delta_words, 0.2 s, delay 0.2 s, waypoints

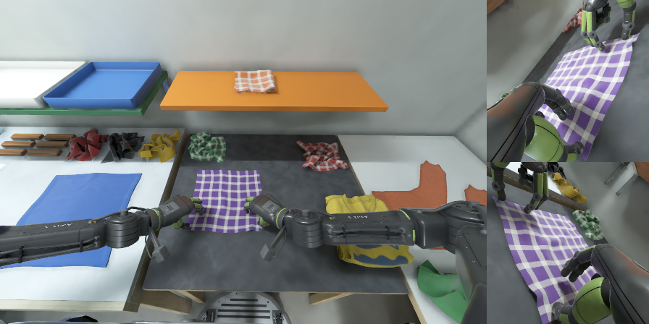R 39 586 275, -16 97 21, -62 -26 74, 38, tips 16 21 124, 24 74 125, 7 74 125, -10 40 66, -21 39 59. L -166 587 268, 15 97 18, -64 23 -74, 40, tips 15 -19 124, 24 -74 125, 6 -74 125, -10 -40 66, -22 -39 60. Base. Camera 609, 0 75 66, 100 0 0

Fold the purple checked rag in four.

R right 30 down 4 near 17 tipaway 0 open 7t500493501m500500500r500500500l500500500 L right 19 down 2 near 7 tipaway 0 open 1t500501501i500500500m500500500r500500499l501500500 B499500500
